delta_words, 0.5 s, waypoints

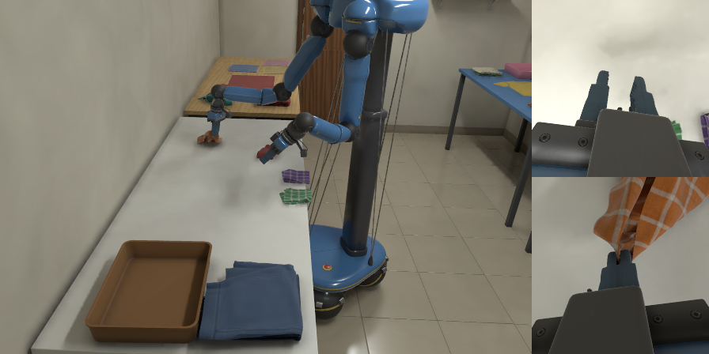R -247 858 2168, -10 99 0, 47 5 88, 2. L 11 742 1617, -65 75 14, 34 12 93, 28. Base. Camera 950, 1 45 89, 100 -2 0

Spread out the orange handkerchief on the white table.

R left 4 up 80 away 3 ccw 4 tipleft 7 open 2 L right 0 B500500500
